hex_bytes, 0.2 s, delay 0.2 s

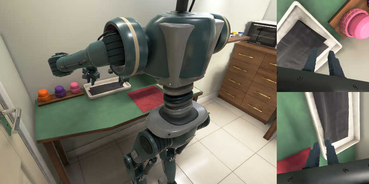R -113 539 934, -22 89 39, -44 -45 77, 16. L -327 546 942, -24 93 28, -84 -34 42, 26. Base. Camera 1374, 1 55 84, 100 -2 0

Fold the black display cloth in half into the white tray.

800800800800800800DA47BF80A85283D84D642C32800800800
